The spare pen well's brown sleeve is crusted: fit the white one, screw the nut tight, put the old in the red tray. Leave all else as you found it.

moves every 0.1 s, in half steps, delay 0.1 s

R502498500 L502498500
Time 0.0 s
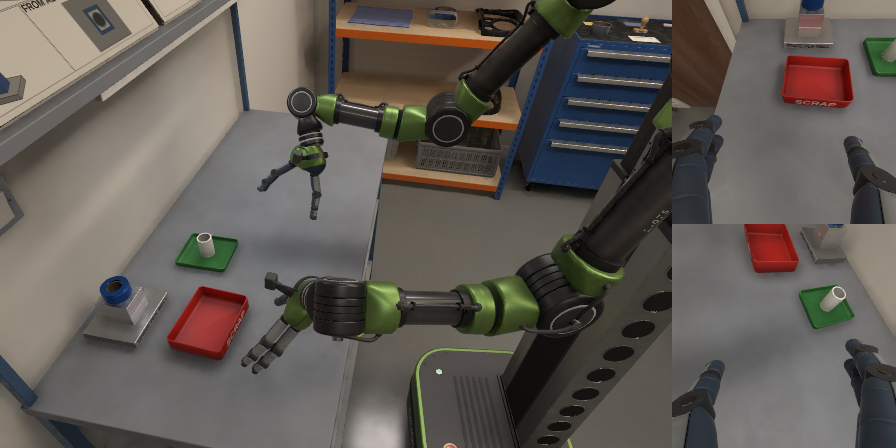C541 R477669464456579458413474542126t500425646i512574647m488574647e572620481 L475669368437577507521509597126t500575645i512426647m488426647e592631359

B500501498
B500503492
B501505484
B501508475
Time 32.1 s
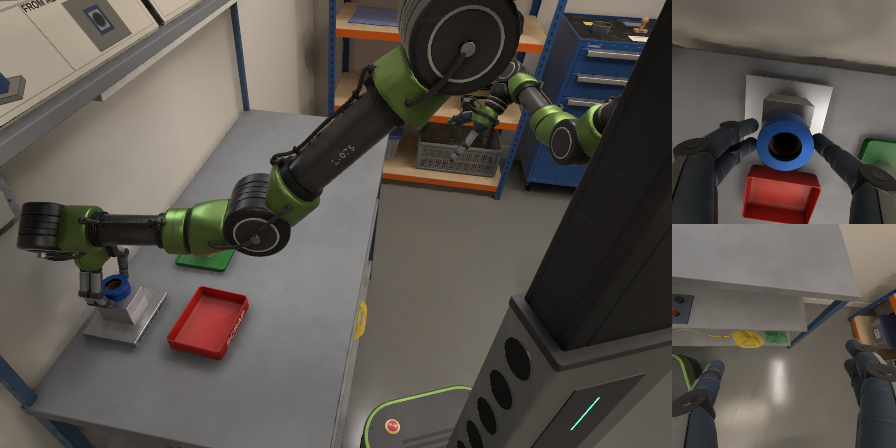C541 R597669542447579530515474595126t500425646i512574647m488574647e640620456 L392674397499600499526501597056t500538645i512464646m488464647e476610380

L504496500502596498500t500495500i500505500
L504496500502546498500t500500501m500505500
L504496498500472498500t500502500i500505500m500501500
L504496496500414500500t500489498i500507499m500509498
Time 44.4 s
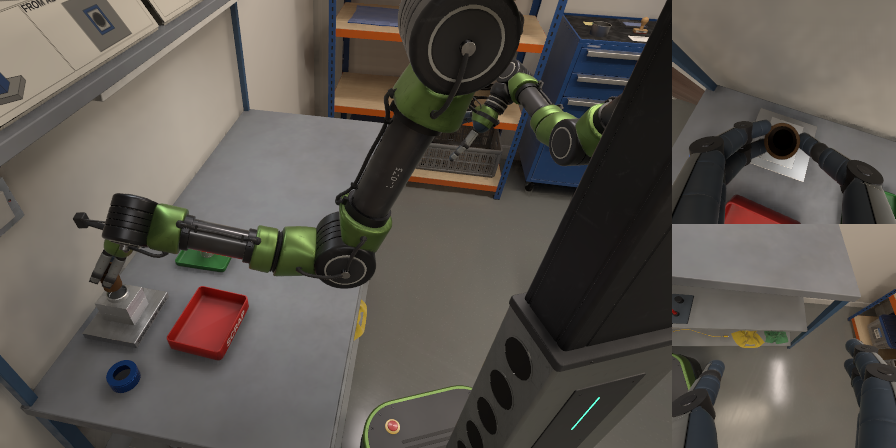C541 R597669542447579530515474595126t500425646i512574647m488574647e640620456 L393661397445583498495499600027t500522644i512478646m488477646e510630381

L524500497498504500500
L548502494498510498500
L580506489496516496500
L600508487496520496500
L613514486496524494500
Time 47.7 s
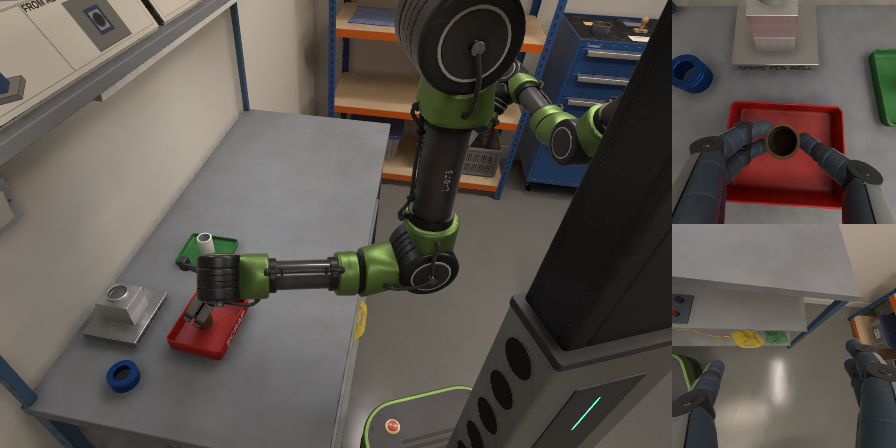C541 R597669542447579530515474595126t500425646i512574647m488574647e640620456 L436685392452587509527505596028t500523644i512478646m488477646e543634382

Lt500503500i500497500m500497500
Lt500503500i500496500m500496500
Lt500509500i500491500m500492500
Lt500508501
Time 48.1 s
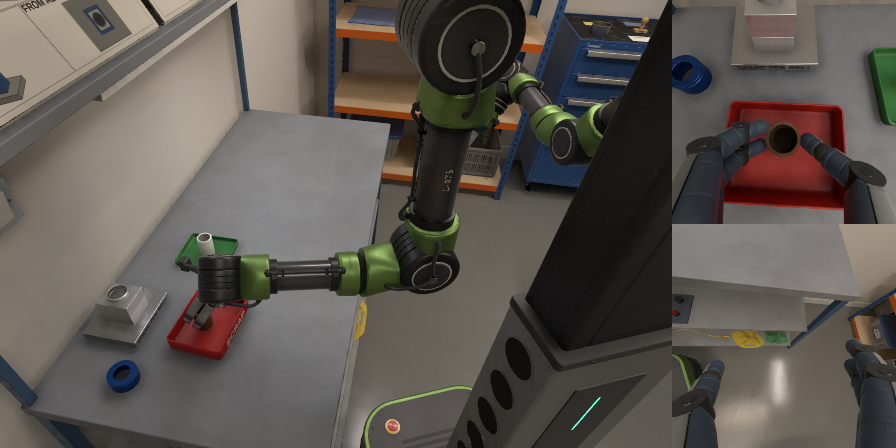C541 R597669542447579530515474595126t500425646i512574647m488574647e640620456 L436685392452587510528505596035t500526644i512475646m488474646e544634382

Lt500506501i500494501
Lt500503501m500497501
L500486498t500508500i500492500m500492500
L500464498
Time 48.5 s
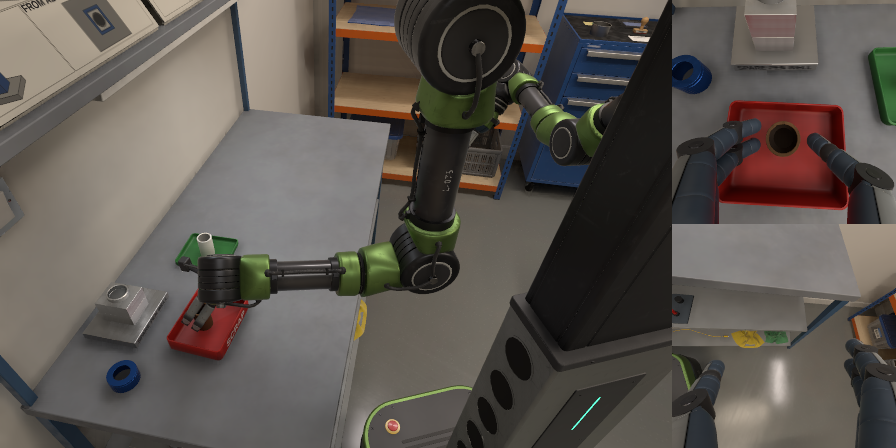C541 R597669542447579530515474595126t500425646i512574647m488574647e640620456 L436685392452587510528505596050t500534645i512467647m488467646e544634382

L500444508i500494500m500494500
L497436528502502502500
L494446558
L489468592506504506500
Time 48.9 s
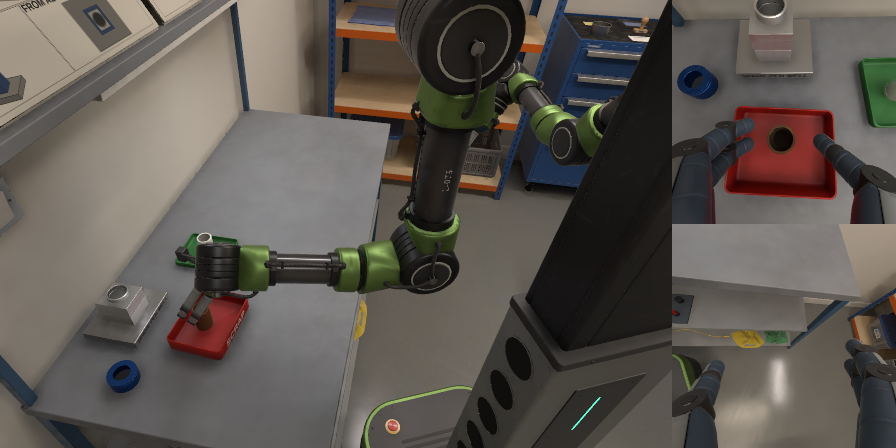C541 R597669542447579530515474595126t500425646i512574647m488574647e640620456 L436678393452587510528505596064t500541645i512460647m488460646e544634382

L486488616506506508500
L484500628508508508500
L484504632508508508500
L482504631508506508500
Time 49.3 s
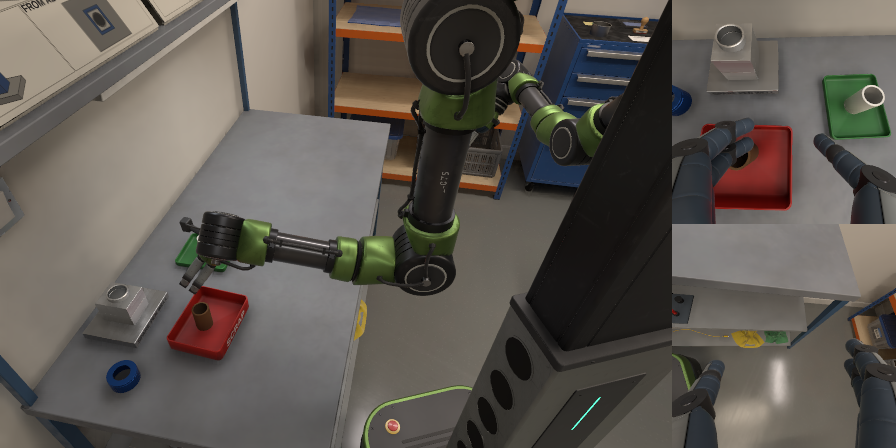C541 R597669542447579530515474595126t500425646i512574647m488574647e640620456 L434674411449585513531504595064t500541645i512460647m488460647e543634381

L484504628508506510500
L486502618508506508500
L489502600508506508500
L490500578
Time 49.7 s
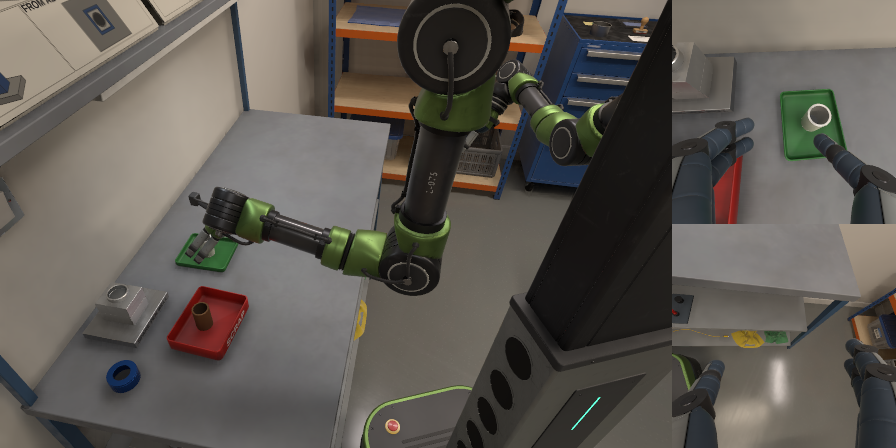C541 R597669542447579530515474595126t500425646i512574647m488574647e640620456 L431675433446582518534502594064t500541645i512460647m488460647e538634381

L494500550504504504500
hold
hold
L500498500
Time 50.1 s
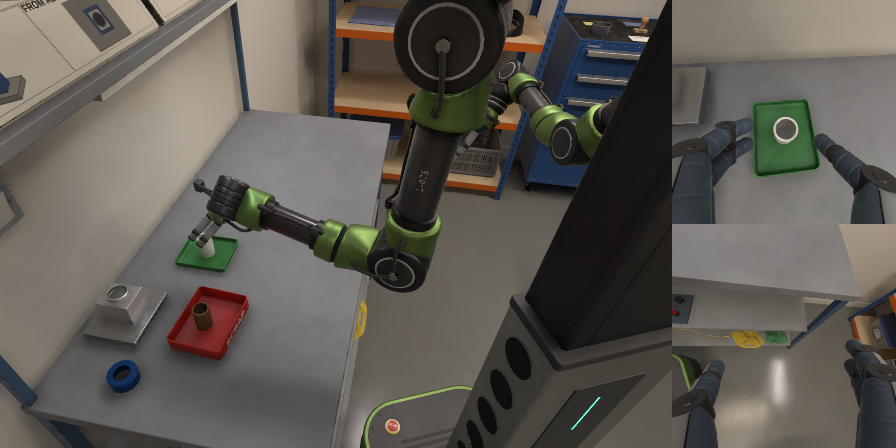C541 R597669542447579530515474595126t500425646i512574647m488574647e640620456 L430675444444580521536501593064t500541645i512460647m488460647e535634382

hold
hold
L496514500t500495500i500505500m500505500
L492528504
L486542506502498500500t500495500i500505500m500505500
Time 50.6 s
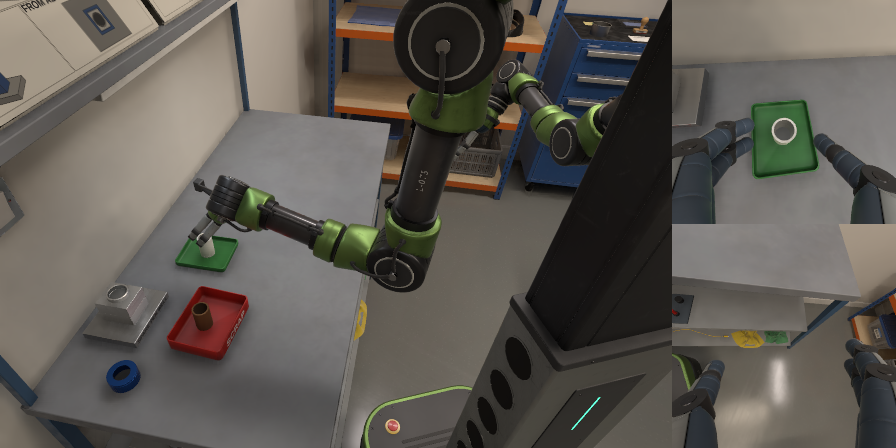C541 R597669542447579530515474595126t500425646i512574647m488574647e640620456 L430675444444580521536500593063t500540645i512461647m488460647e534634383

L486544506t500499500i500501500m500501500
L486540506t500494499i500505499m500505499
L488534504t500498500i500502500m500503500
L492522502t500495500i500505500m500504500
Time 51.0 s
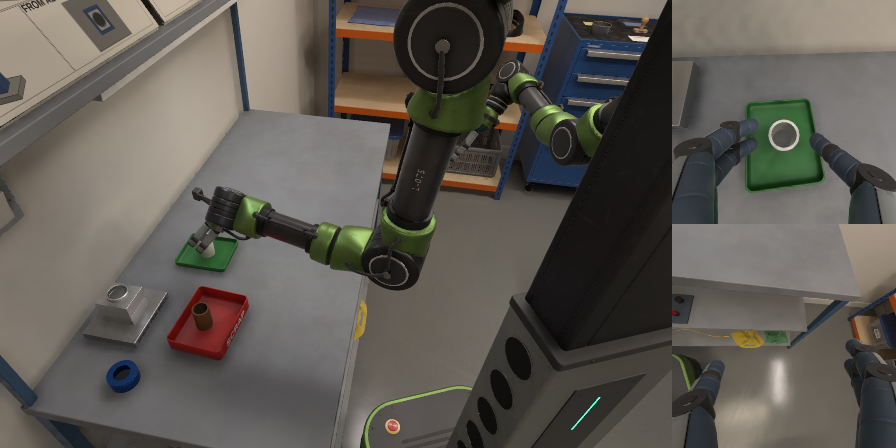C541 R597669542447579530515474595126t500425646i512574647m488574647e640620456 L427683445444580522535500594053t500535645i512465647m488465646e532634384

Lt500501501i500500501m500500501
L500502498
Lt500497500i500504500m500504500
Lt500488500i500513500m500512500
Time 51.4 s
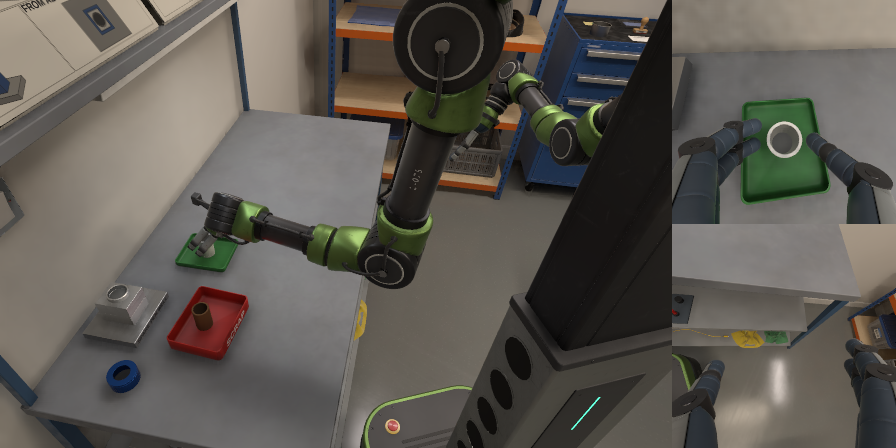C541 R597669542447579530515474595126t500425646i512574647m488574647e640620456 L426686446444580522535500594049t500533646i512467647m488467647e531634384

Lt500488500m500513500
Lt500497499i500503499m500503499
Lt500488496i500509497m500510497
Lt500478491i500517494m500517494
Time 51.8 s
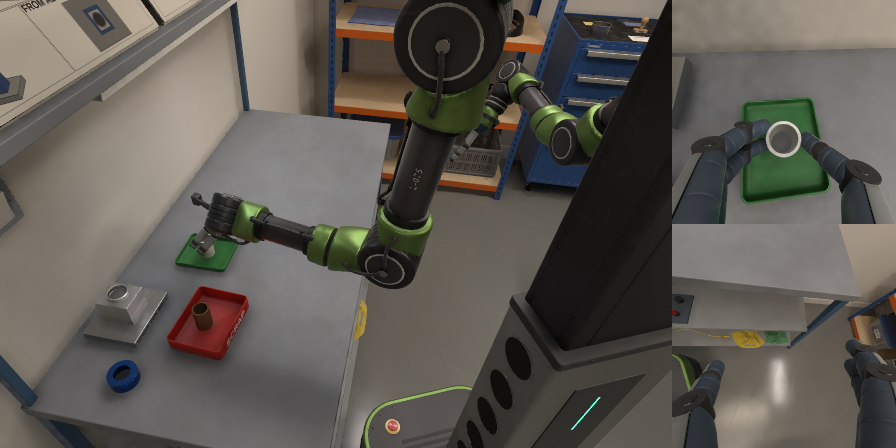C541 R597669542447579530515474595126t500425646i512574647m488574647e640620456 L426686446444580522535500594031t500525646i512477647m488476647e531634384

L502494498t500472488i500522492m500523492
L502478498t500474488i500522492
L502460498t500474488m500523491
L500450498
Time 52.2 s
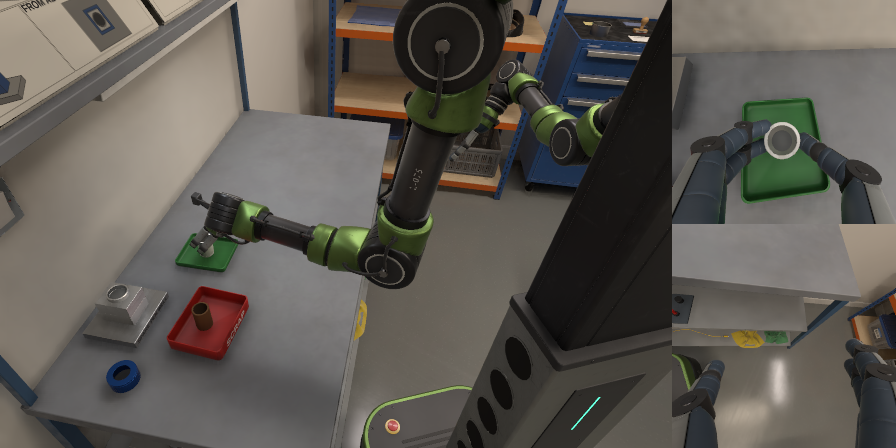C541 R597669542447579530515474595126t500425646i512574647m488574647e640620456 L426685446444580522535500594026t500521644i512478646m488477646e531634384

L500452498i500523491
L500468498
hold
hold
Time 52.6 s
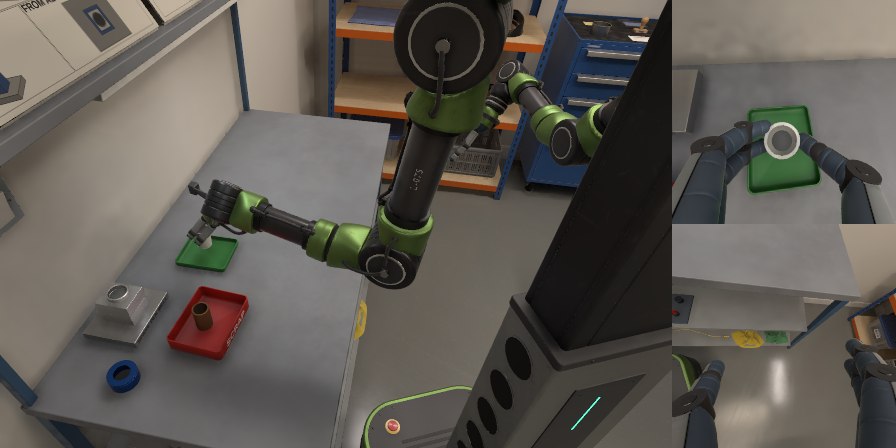C541 R597669542447579530515474595126t500425646i512574647m488574647e640620456 L426678446444580522535499594026t500521644i512478646m488477646e531634384

hold
L491490476500494498500
L478480451498488498500
L463470419498480496500
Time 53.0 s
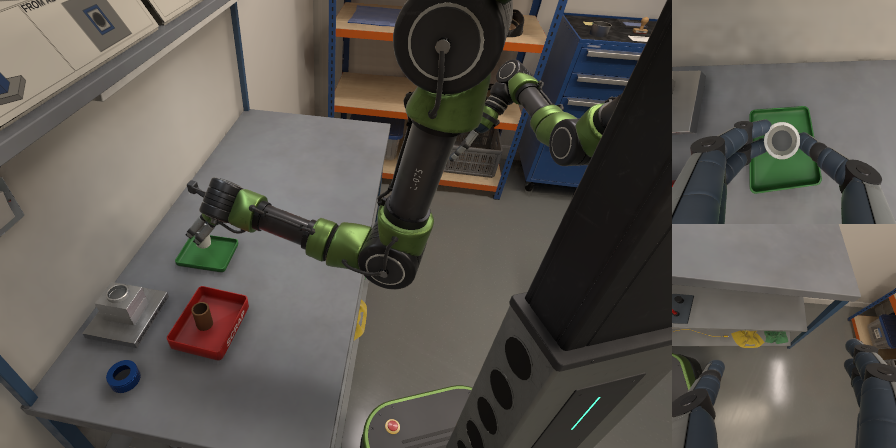C541 R597669542447579530515474595126t500425646i512574647m488574647e640620456 L425677444444580521534499594026t500521644i512478646m488477646e531634384

L453464400498476496500
L446460386496472494500
L444460382496472494500
L444460382496470494500
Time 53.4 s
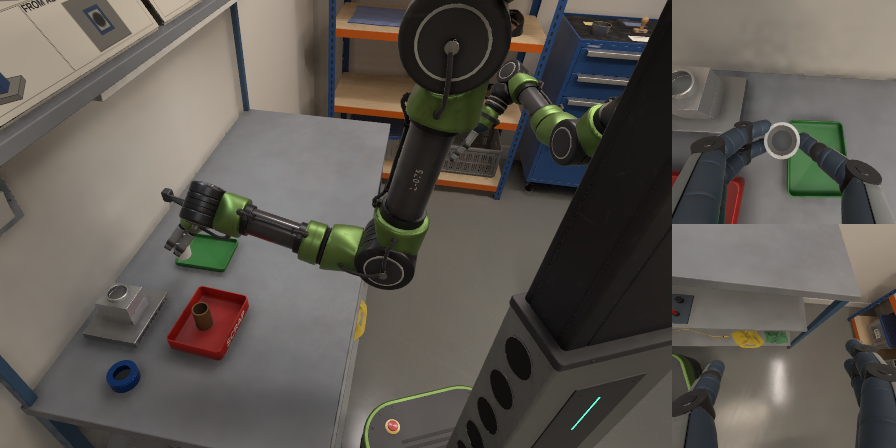C541 R597669542447579530515474595126t500425646i512574647m488574647e640620456 L417671427444582512521500598026t500521644i512478646m488477646e529634383

L446460384496470496500
L447462390496472496500
L453464398496474496500
L463472419498480496500
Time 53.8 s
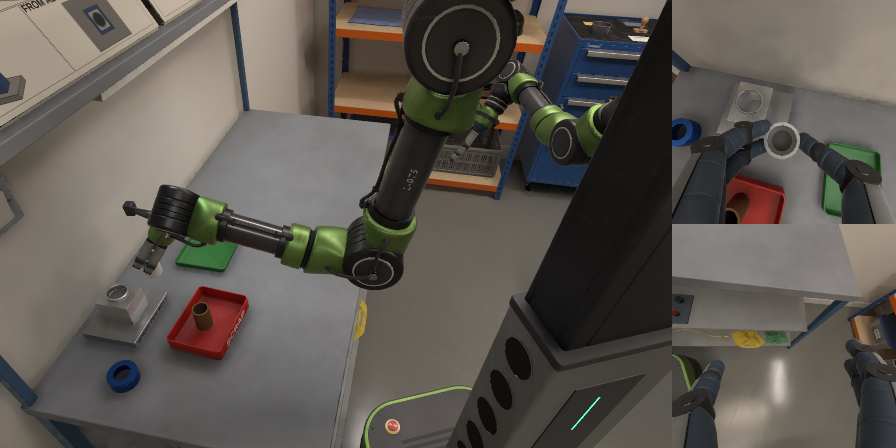C541 R597669542447579530515474595126t500425646i512574647m488574647e640620456 L407665408446584501504501600026t500521644i512478646m488477646e522633382

L474478439498484498500
L485486466498492498500
L495492484
hold
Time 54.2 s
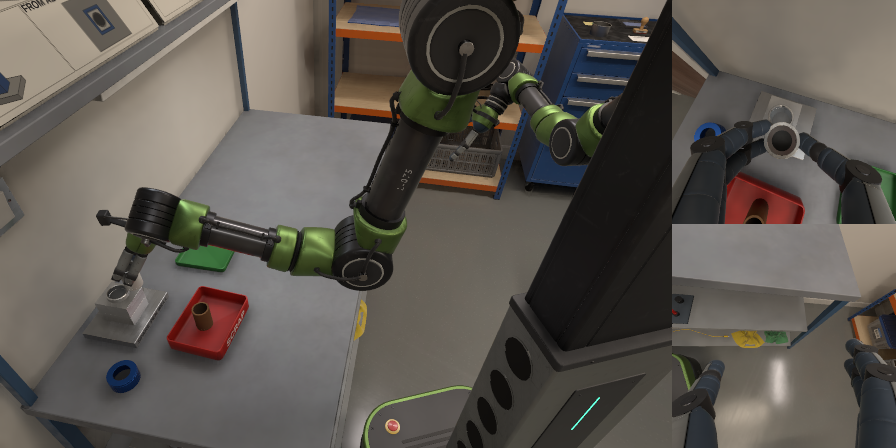C541 R597669542447579530515474595126t500425646i512574647m488574647e640620456 L402662399447585496496502600026t500521644i512478646m488477646e517632381

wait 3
Lt500475489m500524491
hold
L504496498
hold
hold
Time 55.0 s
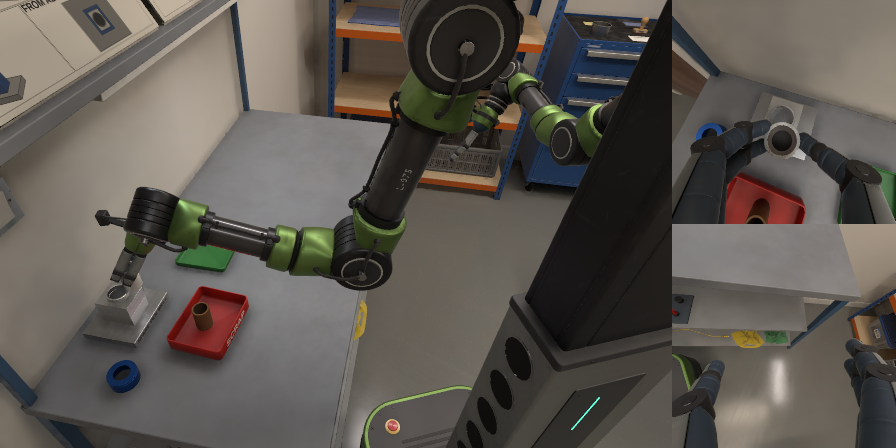C541 R597669542447579530515474595126t500425646i512574647m488574647e640620456 L402661398447585496496503600026t500521644i512478646m488477646e517632381

hold
L484500497
L466502495
L450502492
L450504492500500498500
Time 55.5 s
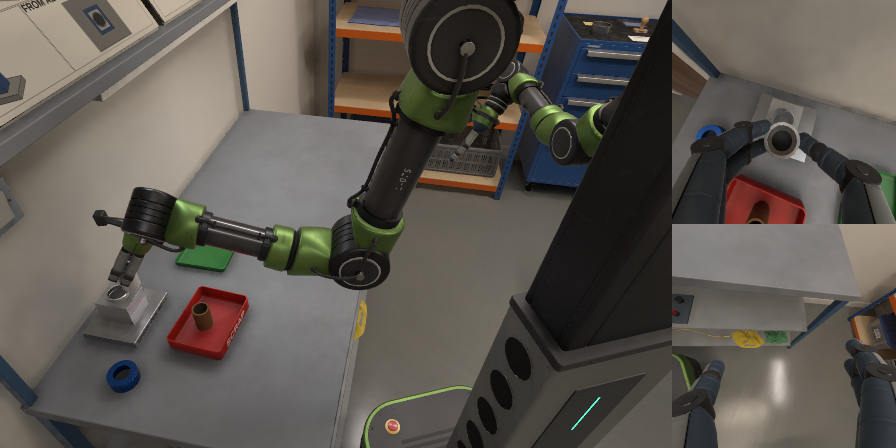C541 R597669542447579530515474595126t500425646i512574647m488574647e640620456 L400662398447585496496503600026t500521644i512478646m488477646e515631381

L462506493
L480510495
L494514498
L502516500
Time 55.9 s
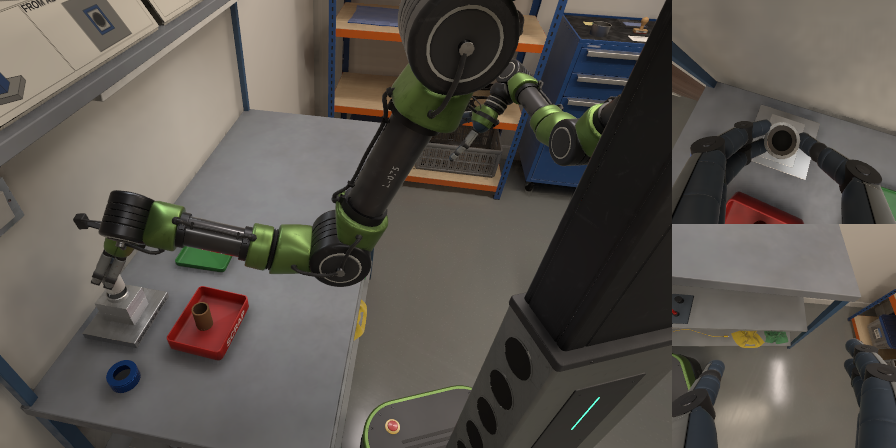C541 R597669542447579530515474595126t500425646i512574647m488574647e640620456 L393663397448586496496503600026t500521644i512478646m488477646e508629381

L502516500
L502514498
L502510498
hold
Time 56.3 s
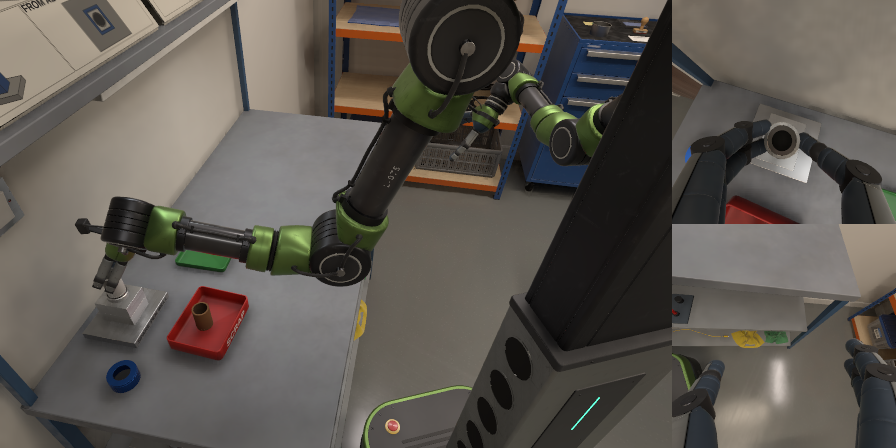C541 R597669542447579530515474595126t500425646i512574647m488574647e640620456 L392666397448585496496503600026t500521644i512478646m488477646e508629381

hold
hold
L504506498
L502516498
L502526498
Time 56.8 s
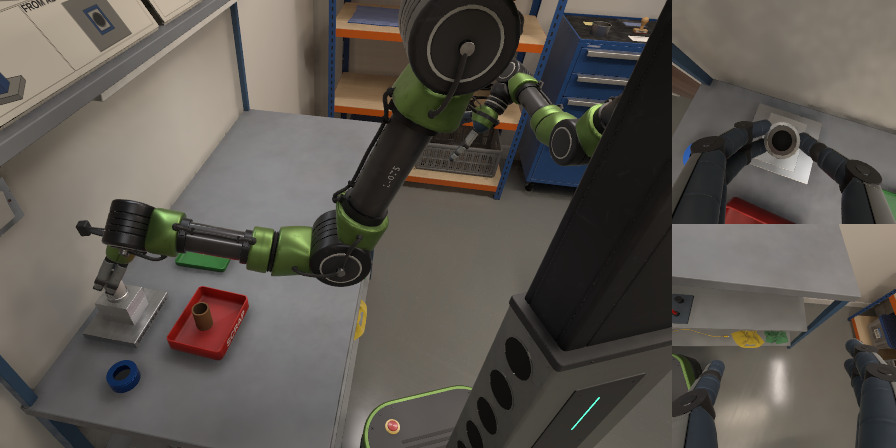C541 R597669542447579530515474595126t500425646i512574647m488574647e640620456 L392667397448585496496503600026t500521644i512478646m488477646e508629381

L502528498
L502526498
L502524498t500481493i500517494m500519493
Lt500494498i500506498m500507498
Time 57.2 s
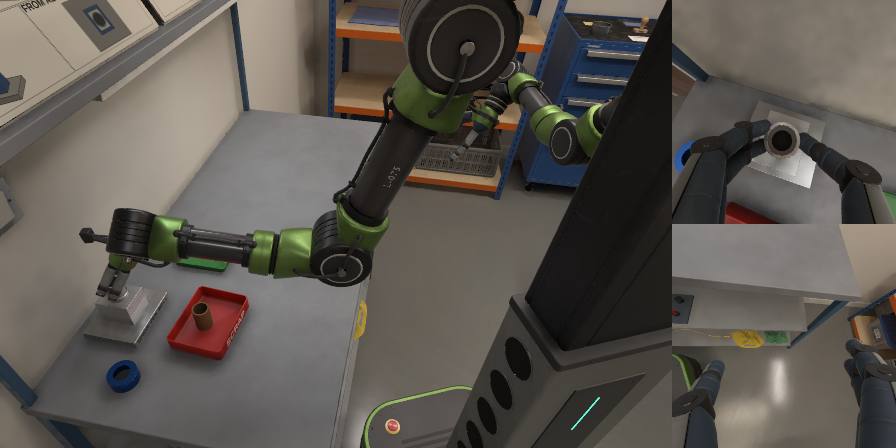C541 R597669542447579530515474595126t500425646i512574647m488574647e640620456 L392672397448585496496503600026t500521644i512478646m488477646e508629381

L502506498t500501500i500499500m500499500
Lt500502500i500498500m500498500
Lt500502500i500497500m500497500
Lt500503500i500496500m500496500
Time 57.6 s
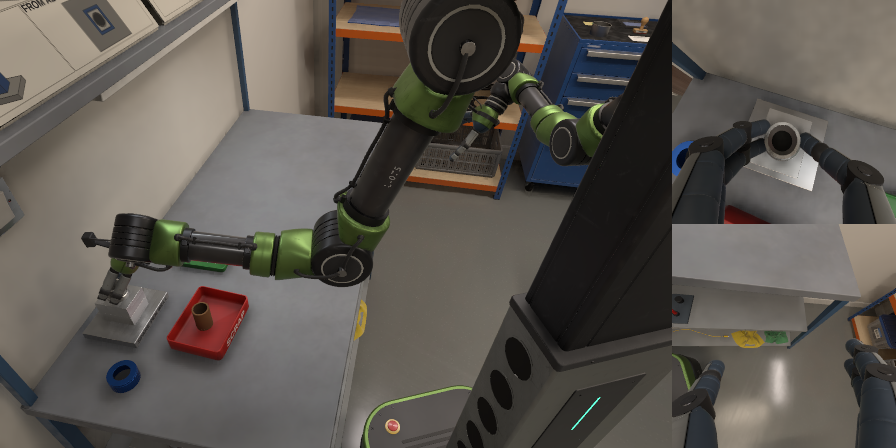C541 R597669542447579530515474595126t500425646i512574647m488574647e640620456 L392674397448585495496503600031t500524644i512476646m488475646e508629381

Lt500509500i500491500m500491500
Lt500508501m500491500
Lt500506501i500495500m500495500
Lm500499500
